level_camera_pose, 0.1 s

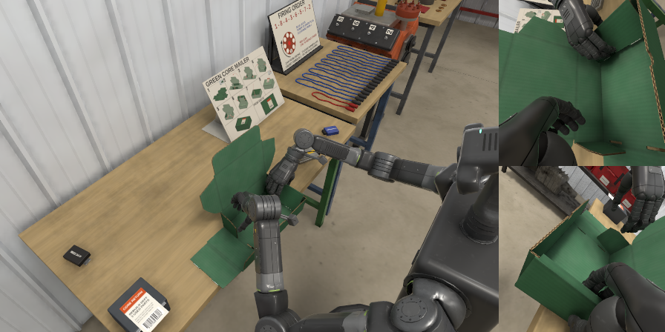R 117 963 817, -8 100 -2, -65 -7 -75, 26, tips 17 31 123, 20 73 125, 4 73 125, -13 71 121, -27 69 109. L -27 881 641, -44 90 1, -7 -3 -100, 65, tips 15 -6 125, 21 -86 126, 4 -84 126, -13 -85 122, -28 -88 109. Base. Camera 1796, 0 71 71, 100 0 0
R529741454492600498435493425026t500500500i500500500m500500500r500500500l500500500 L493720410456590501493497400065t500500500i500500500m500500500r500500500l500500500 B500500500

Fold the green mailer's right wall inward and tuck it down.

R529742454493600499434494425011t502533485i500476493m500490497r500495499 L494719407470595495509498400095t500517499i500484500m500481500r500485500l500488495
